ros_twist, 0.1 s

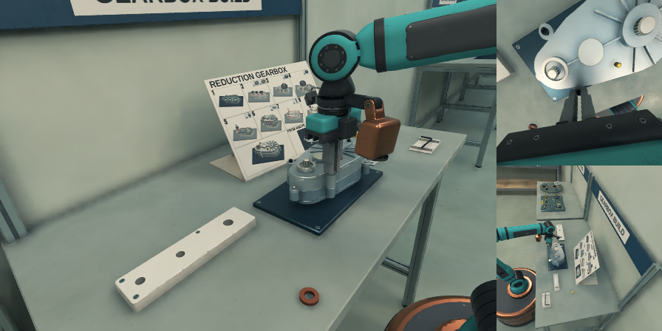R 429 110 102, 0 0 -100, -27 -96 0, 8. Camera 181 633 382, 62 -66 -42, -75 -65 -8

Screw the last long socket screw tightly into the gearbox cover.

twist: {linear: {x: 0.000, y: 0.000, z: 0.000}, angular: {x: 0.01, y: 0.00, z: -2.00}}
gripper: {position: 0.000}
